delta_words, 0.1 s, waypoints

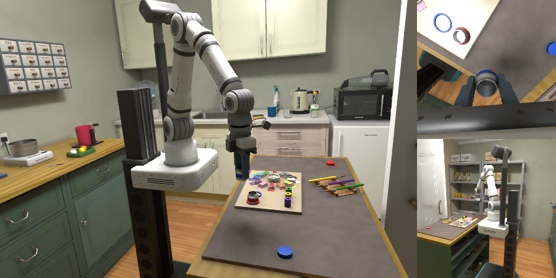R 85 313 794, 0 100 0, 35 0 -94, 37. Base. Camera 486, -2 24 97, 100 7 0

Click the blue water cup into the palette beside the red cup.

R right 33 down 1 away 71 tipaway 0 close 10 B501500500
